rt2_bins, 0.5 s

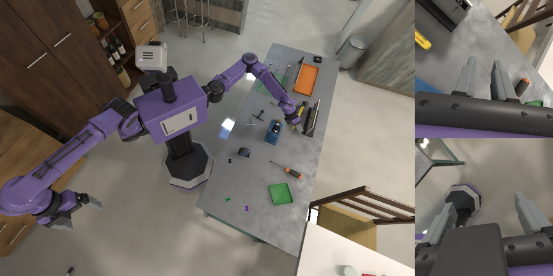R 412 -458 458, 20 8 -98, 9 -99 -7, 94. L 436 617 143, 55 36 -76, 82 -41 40, 26. Base. Camera 660 -125 1119, -40 21 -89, 49 87 -1

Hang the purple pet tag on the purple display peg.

0 128 128 128 128 128 128 0 171 39 130 130 181 60 185 128 128 128
